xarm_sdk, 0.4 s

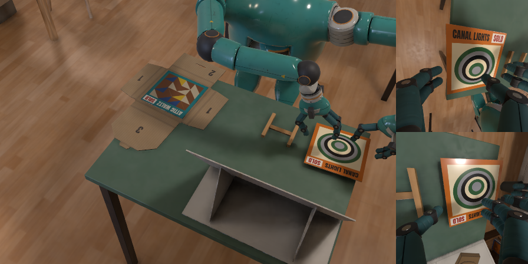R 467 241 80, 4 37 -93, 6 92 38, 72, tips 0 -45 145, 12 44 147, -12 44 147. L 469 386 78, -3 -37 -93, -6 -93 37, 73, tips 0 45 146, 12 -44 146, -12 -44 147. Base. Camera 1352 143 1075, -59 -21 -78, -33 95 0
right.set_servo_cartesian([466.7, 241.0, 80.2, 158.0, 0.7, 176.0])
right.set_gripper_position(486)
right.move_thumb(0.0, -45.1, 145.3)
right.move_index(11.5, 44.2, 146.6)
right.move_middle(-11.5, 44.2, 146.6)
left.set_servo_cartesian([469.1, 385.7, 77.9, 158.4, 0.2, -3.7])
left.set_gripper_position(489)
left.move_thumb(0.0, 45.3, 145.6)
left.move_index(11.5, -44.3, 146.5)
left.move_middle(-11.5, -44.4, 146.5)
base.move(0.0, 0.0, 0.0)

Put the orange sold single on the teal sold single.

right.set_servo_cartesian([463.2, 242.5, 50.3, 157.9, 0.7, 175.5])
right.set_gripper_position(487)
right.move_thumb(0.0, -44.7, 145.3)
right.move_index(11.5, 44.7, 146.5)
right.move_middle(-11.5, 44.7, 146.5)
left.set_servo_cartesian([474.6, 381.8, 49.1, 158.4, 0.2, -4.2])
left.set_gripper_position(487)
left.move_thumb(0.0, 45.2, 144.9)
left.move_index(11.5, -44.1, 147.1)
left.move_middle(-11.5, -44.0, 147.2)
base.move(-0.1, -0.1, 0.0)
